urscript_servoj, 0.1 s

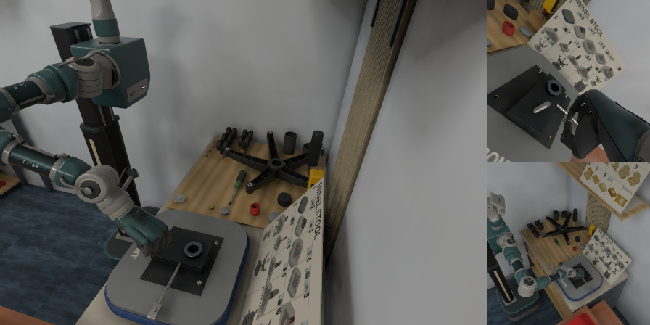R joints 70 99 -94 108 65 -32 18, 428 -486 854, 1 -14 -99, 100 6 1, 0, tips 18 36 106, 19 55 108, 6 44 64, -10 42 57, -22 41 52. Torso joints 666. Base. Camera 741 -842 1429, -20 80 -57, 97 25 2
servoj([1.2261, 1.7296, -1.6345, 1.8829, 1.1359, -0.5543, 0.3079])
rq_move(255)
set_thumb([0.018, 0.036, 0.106])
set_index([0.019, 0.055, 0.108])
set_middle([0.006, 0.044, 0.064])
set_ring([-0.010, 0.042, 0.057])
set_little([-0.022, 0.041, 0.052])
set_torso([0.666])
set_base([0.000, 0.000, 0.0000])

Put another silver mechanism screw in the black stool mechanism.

servoj([1.1804, 1.7183, -1.6939, 1.8264, 1.0548, -0.4687, 0.4012])
rq_move(254)
set_thumb([0.018, 0.040, 0.104])
set_index([0.019, 0.052, 0.106])
set_base([0.000, 0.000, 0.0002])
